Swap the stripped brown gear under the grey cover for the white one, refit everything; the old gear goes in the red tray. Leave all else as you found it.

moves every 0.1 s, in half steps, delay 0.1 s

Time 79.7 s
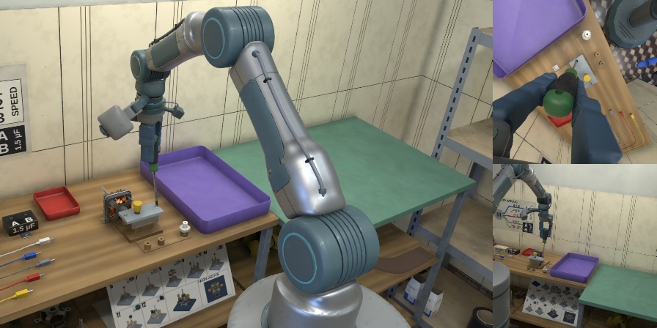C529 R466681569500600501489501401031e513573499

R518500470498374500500
R522500474498374499500
R526500481498374499500
R528500489499382499500
R520500494499424498500
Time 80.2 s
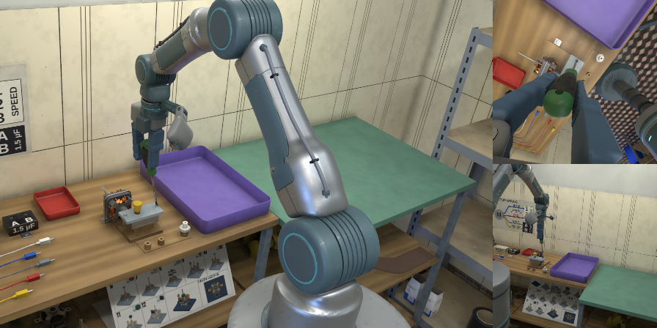C529 R470681562500600501585501447031e516568495

R508502497499468498500
R501502498
hold
R502500498
R502490498
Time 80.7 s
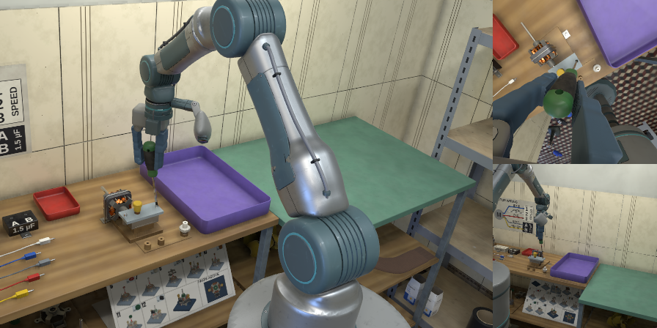C529 R472681562500600500598500478031e517567495

R502476498500502500500
R495456495502506500500
R488446491502516500500
R467452481500536500500
R447468474500558500500
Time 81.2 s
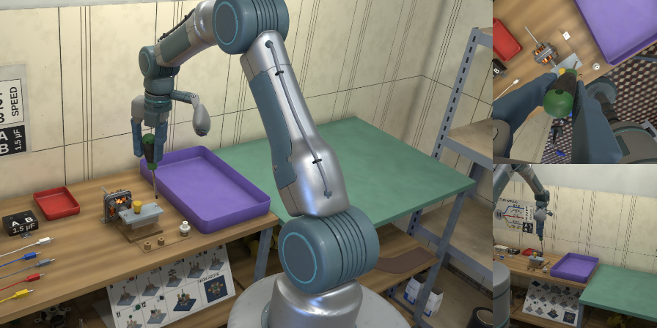C529 R471674562500600500596500473031e518564492

R428484467500576500500
R421494460501586502500
R423498455508590511500
R434500450517588523500
R451504445525582542500
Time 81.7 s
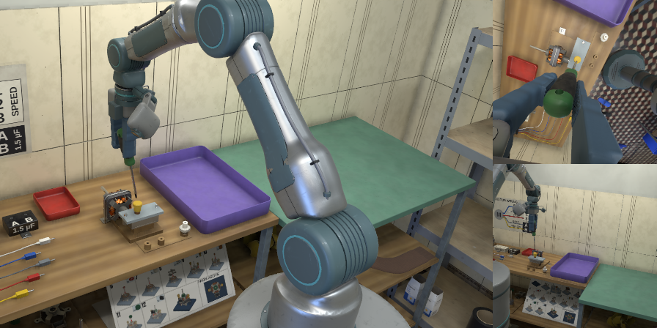C529 R454671553499600502559502419031e511565487

R467514444533576559500
R479526444531564569500
R483540447524552571500
R487552456520544568500
R490562461517540567500
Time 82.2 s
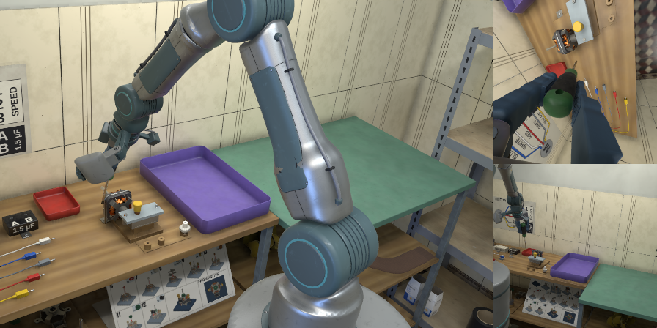C529 R444677540462585536491535407031e516553472

R487568459516534567500
R492578462517528568500
R495584466514526566500
R498586470512520567500
R498586472513512564500
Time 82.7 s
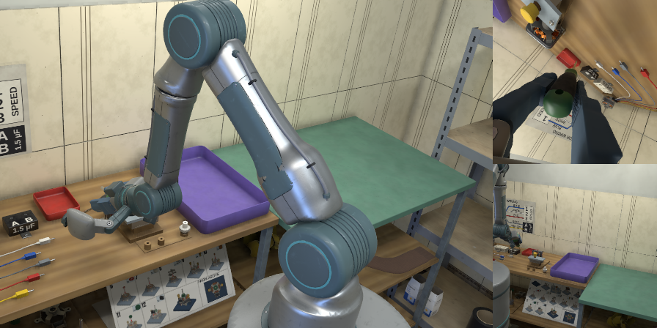C529 R441696531437548561445527421031e496572481

R499586475515508561500
R501584477513506555500
R502572481510504542500
R504556487507502525500
R503538494504500513500
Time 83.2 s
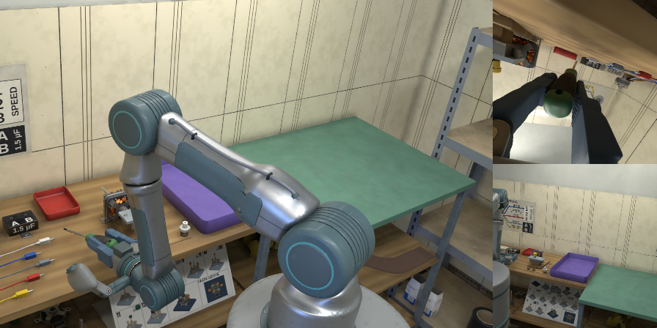C529 R440717525427508568432503427031e475619489

R503530497
R503526500
R503524500
R501520501
R501514501
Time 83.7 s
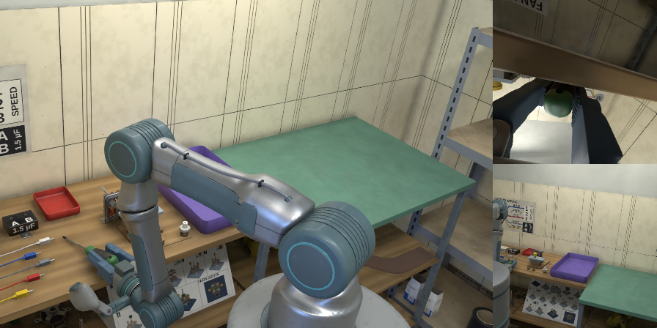C529 R440726525427502568432500427031e474632490

R501506499
hold
R501502499
hold
R501498499
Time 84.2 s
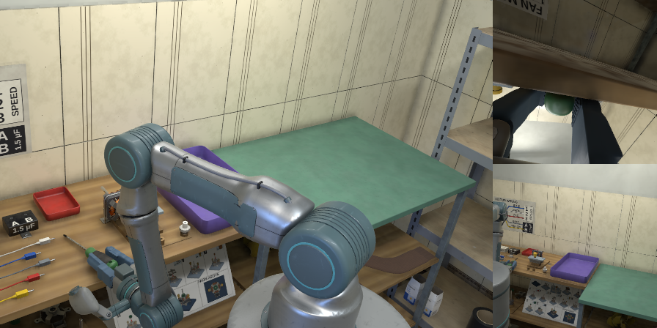C529 R440728525427502568432500427031e473634490

hold
R501498499500500500500
hold
hold
hold
hold
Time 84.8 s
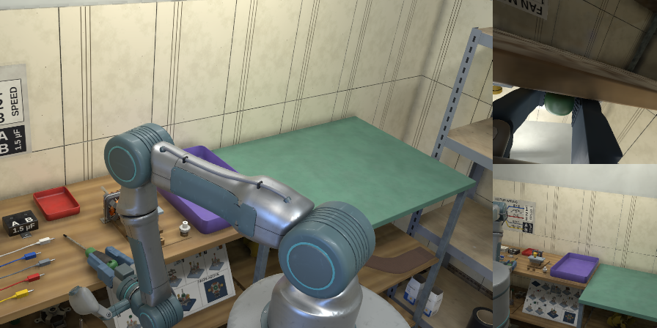C529 R440728525427502568432500427031e473634490

hold
hold
R501498499500500500515
hold
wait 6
R503496500
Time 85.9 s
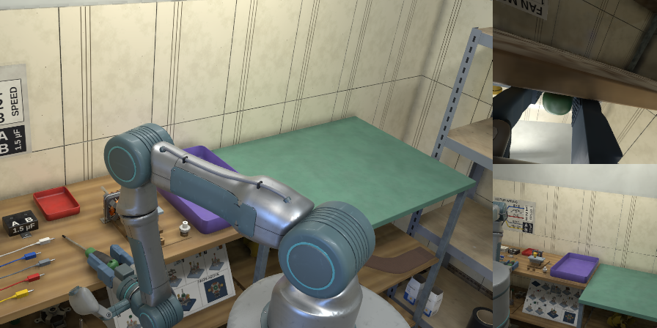C529 R440728525427502568432500427046e473634490

R503496500497500500500
hold
R501498501
hold
hold
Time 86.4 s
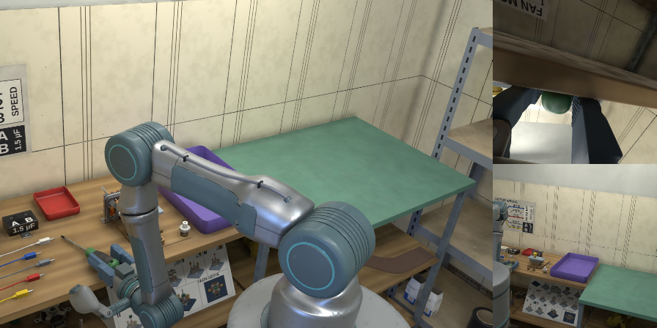C529 R440728525427503568432500427046e474633490

hold
R500496497
R499494496
R499480496
R500466497
R505450506496502493500
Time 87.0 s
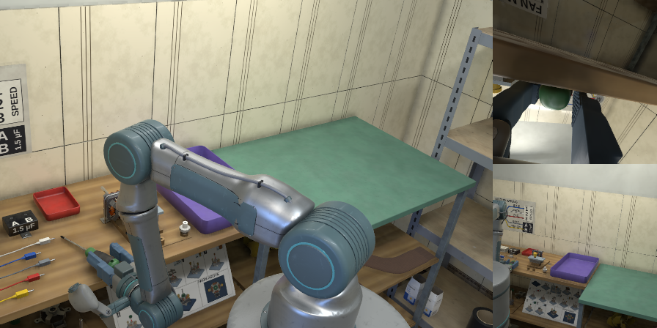C529 R440725525427503568432500427046e473632490

R511442517489502485494
R520438536478504474500
R532442550468506464500
R541446561461508457500
R549454567456510457500
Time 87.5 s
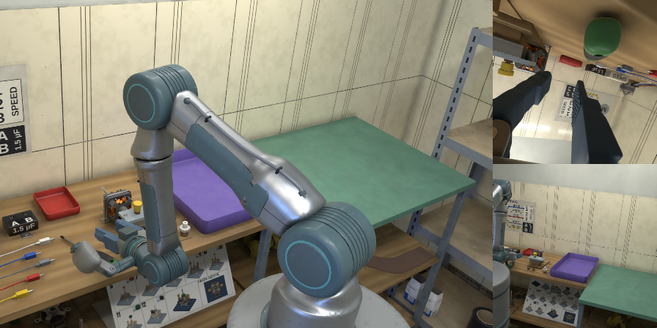C529 R444712533433529568429501430040e482603492

R551462569456512459500
R550468568459512464500
R544474563465510471500
R541478555470510477500
R531484538478508483500
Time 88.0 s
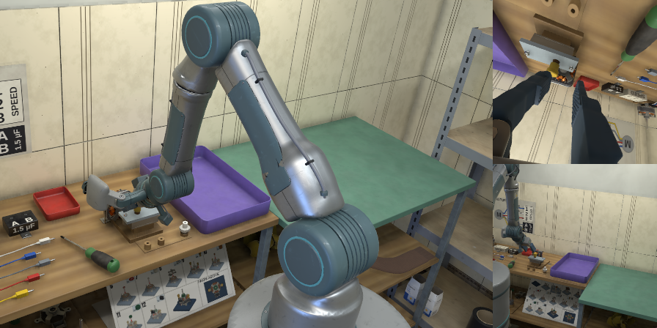C529 R456703550454569556423500436040e506571490

R520488524485506487500
R510494510
hold
R500498497500500500500
hold
hold
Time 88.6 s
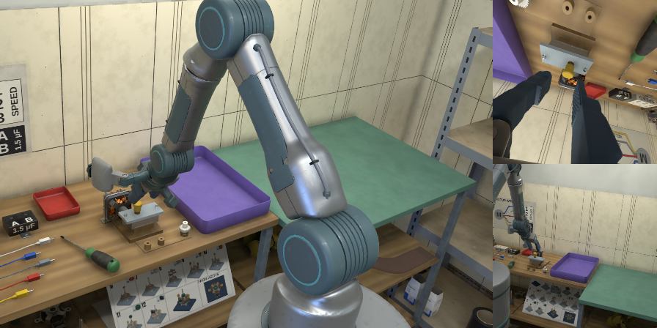C529 R460701555461577551421500439040e511567490

hold
hold
R501498496
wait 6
R497508503
R493520507
R489534514
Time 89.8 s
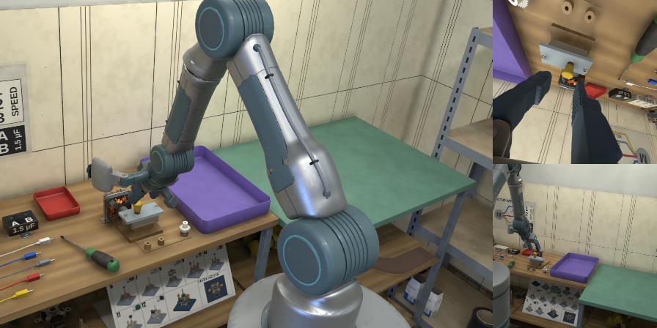C529 R460702555461577551421500439040e511567491

R489536517
R492530517
R496518513
R501506507
R504500504
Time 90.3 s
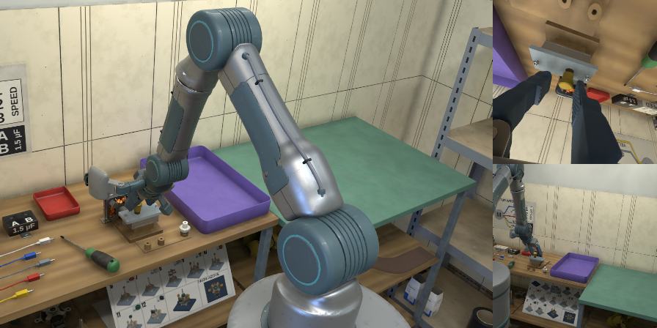C529 R457710560461577551421500439040e507575496

hold
hold
hold
R503496497500500500460
hold
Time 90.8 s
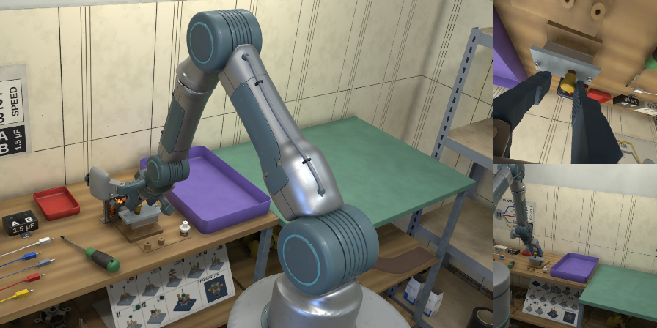C529 R457711561461577551421500439040e508575497

hold
hold
R500498497
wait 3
R499494497
R499490497
R499482497
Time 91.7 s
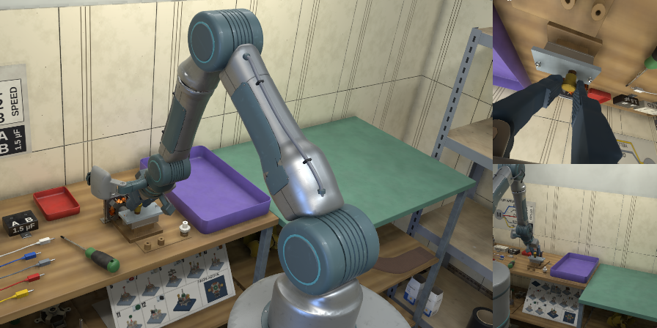C529 R458711561461577550421500439022e508575497

R499474497
R499460497
R500464497
R501468499
R501474499
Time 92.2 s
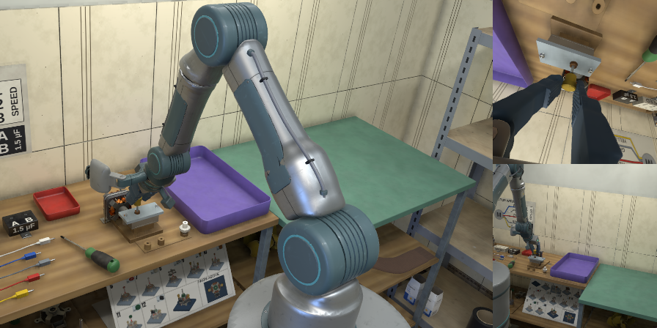C529 R458705561461577551421500439022e510571494

R501482499
hold
hold
hold
hold
hold
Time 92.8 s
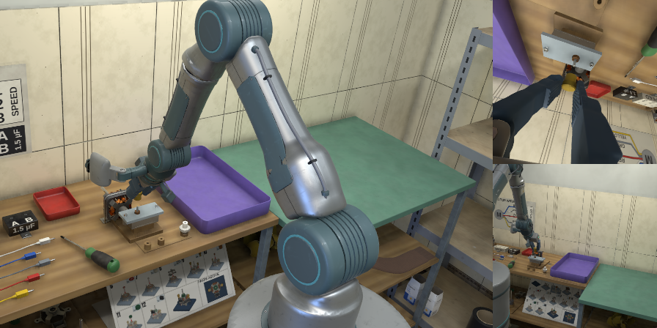C529 R458702561461577551421500439022e511569492

hold
R498502484501498501500
R496508469501496501500
R492516444500492500500
R489524425500490500500
R487538418501488501500
R490552423501488501500
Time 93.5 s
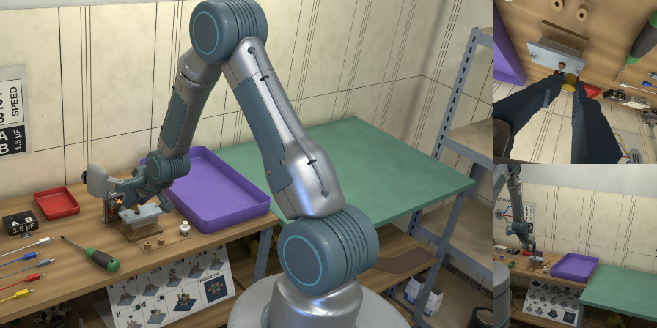C529 R456705551458577549424500435022e508569490

R491564437500490500500
R493570453498494501500
R496564468498496501500
R497554477500496500500
R499540486
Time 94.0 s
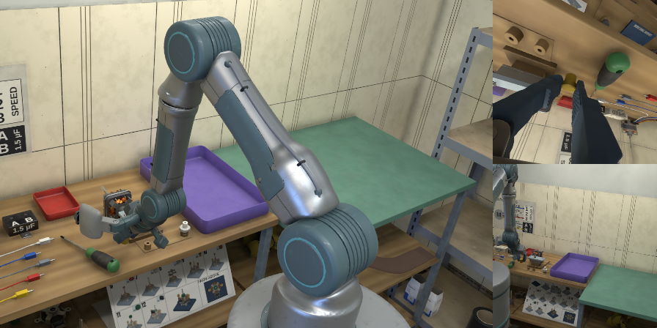C529 R454722537454576546429500430022e498580492

R502528493
R503516498
R502508499
hold
hold
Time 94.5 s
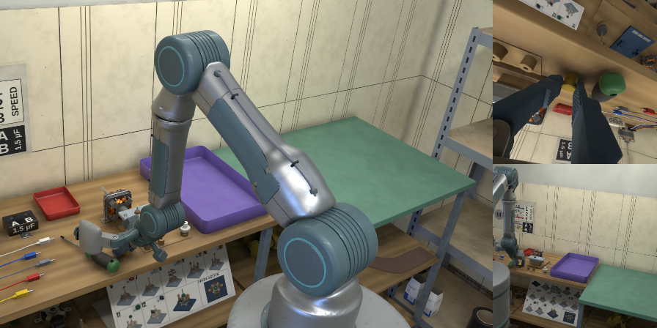C529 R453729535454576546430500429022e495587495

hold
R502498499500500500516
hold
hold
hold
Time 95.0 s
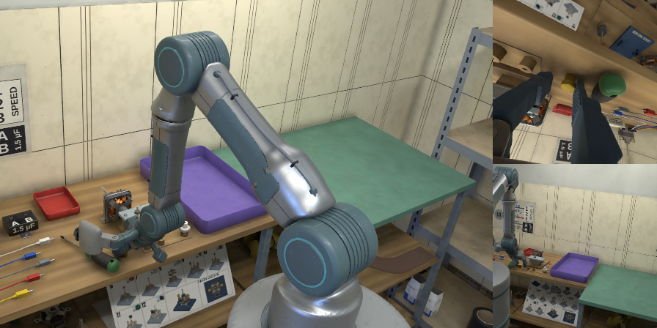C529 R453729535454576546430500429038e494587495

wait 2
R500494497
R499490496
R499478496498500501500
R499464498496504501500
R502450507487516502500
R507444517478528504528
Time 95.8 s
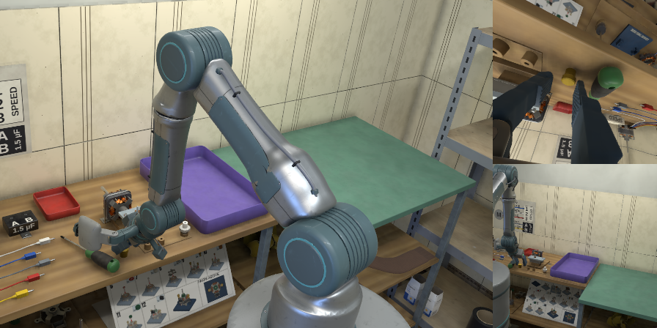C529 R453725535454577545429499430038e496583493

R511442532465546504500
R516446541454558505500
R517452542454564503500
R518460541459562502500
R515466541460566500500
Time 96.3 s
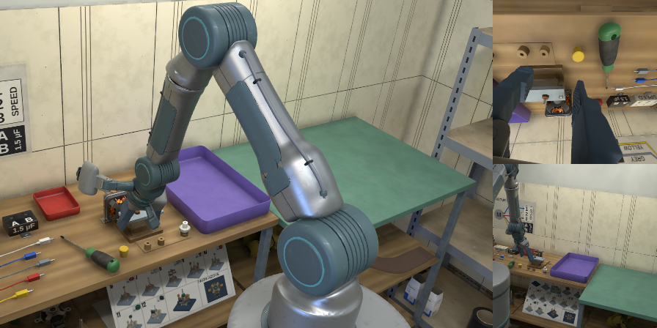C529 R456712543468588535408479468066e506571490

R520472552459574498500
R528482567460582494500
R528496573461584491500
R527506575466582488500
R524510569472576489500
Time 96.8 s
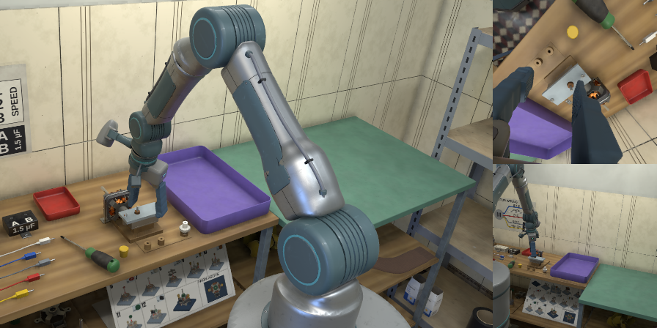C529 R461707558488598516410482540066e509574497

R520508557479562489500
R514504539487544490500
R507500522494526495500
R502498507498512499500
hold
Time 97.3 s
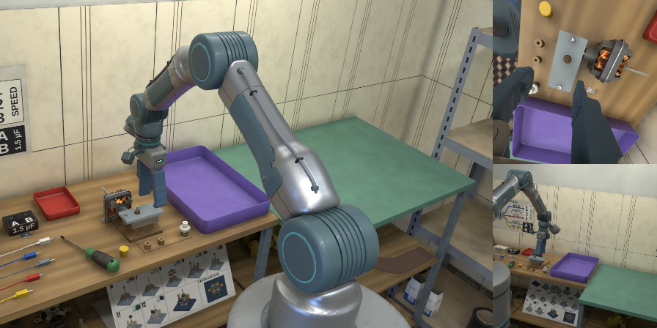C529 R465709572500600500440500580066e508589508

hold
hold
hold
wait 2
R501510498
R501526498
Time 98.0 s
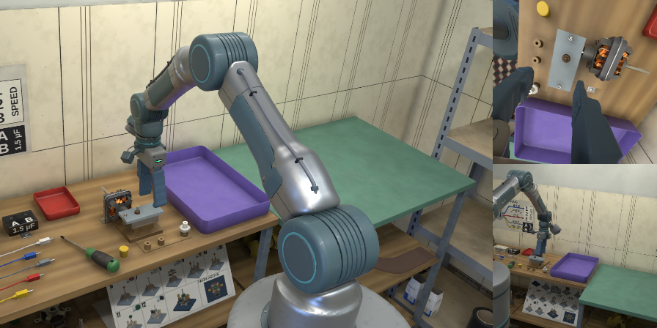C529 R465709572500600500441500581066e508589508

R501542498
R500546497500498500500
R501538496
R502526494
R506512492
